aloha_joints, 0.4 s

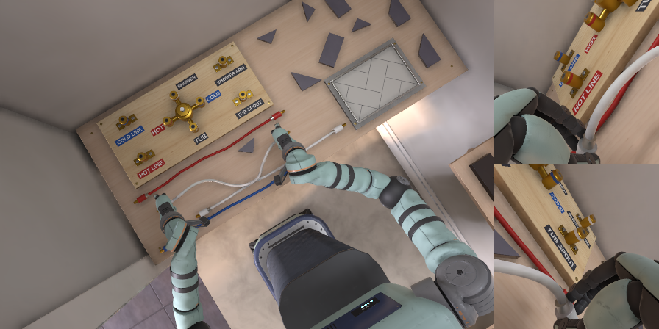R joints 39 19 -35 96 33 -106 73, 544 -118 71, 11 -21 -97, 99 1 11, 14, tips 12 24 104, 18 49 106, 3 50 105. L joints 28 32 -17 101 40 -96 53, 545 287 72, 8 22 -97, -100 -2 -8, 13, tips 13 -24 104, 18 -50 106, 3 -50 105. Torso joints 315. Base. Camera 440 65 1147, 8 -5 -100, -51 -86 0
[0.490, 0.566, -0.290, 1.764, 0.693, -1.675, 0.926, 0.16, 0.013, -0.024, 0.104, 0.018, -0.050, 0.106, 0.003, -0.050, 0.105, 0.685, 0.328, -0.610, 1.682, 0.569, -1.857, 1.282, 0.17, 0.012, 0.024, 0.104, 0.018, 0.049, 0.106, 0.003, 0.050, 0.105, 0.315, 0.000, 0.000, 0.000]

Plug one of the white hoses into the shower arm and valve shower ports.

[0.593, 0.490, -0.204, 1.674, 0.848, -1.634, 0.961, 0.00, 0.014, -0.040, 0.099, 0.017, -0.037, 0.101, 0.003, -0.045, 0.103, 0.733, 0.332, -0.487, 1.633, 0.664, -1.688, 1.286, 0.00, 0.015, 0.040, 0.099, 0.017, 0.037, 0.101, 0.004, 0.046, 0.103, 0.315, 0.000, 0.000, 0.000]
